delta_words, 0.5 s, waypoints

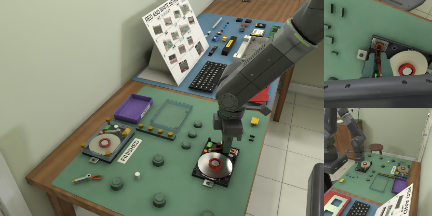R 178 588 607, 0 100 0, -4 0 -100, 11. Base. Camera 616, -1 59 81, 100 2 0

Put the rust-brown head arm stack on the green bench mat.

R right 1 up 25 away 4 close 11 B500500500
